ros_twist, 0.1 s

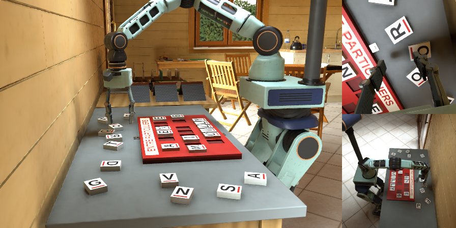R 588 6 55, -2 0 -100, 99 -14 -2, 66. Base. Camera 550 1231 359, -12 -97 -23, -99 12 0

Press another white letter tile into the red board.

twist: {linear: {x: 0.146, y: -0.019, z: -0.025}, angular: {x: 0.05, y: 0.00, z: -0.21}}
gripper: {position: 0.066}
cmd_vel: {linear: {x: 0.000, y: 0.000}, angular: {z: 0.00}}
